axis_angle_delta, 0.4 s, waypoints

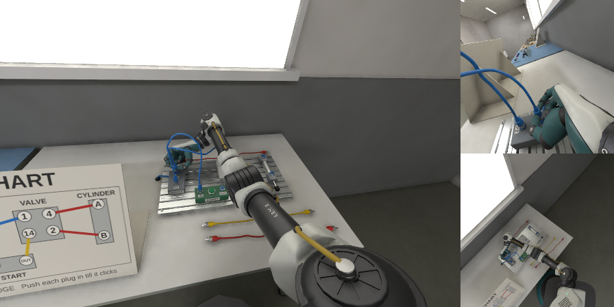R 579 -231 71, -49 67 -55, 80 61 3, 3, tips 18 34 106, 18 59 108, 7 45 63, -10 43 56, -22 42 51. Base. Head -41 36. Camera 113 -62 565, 55 -53 -65, -65 -76 7

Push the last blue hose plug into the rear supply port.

position: -0.2 0.0 -1.3; rotation: -0.65 0.71 -0.26 0.2; gripper: 0.0; thumb: 0.2 1.7 -0.9; index: 0.3 -1.7 -1.0; middle: 0.0 0.0 0.0; ring: 0.0 0.0 0.0; little: 0.0 0.0 0.0
base: 0.0 0.0 0.0
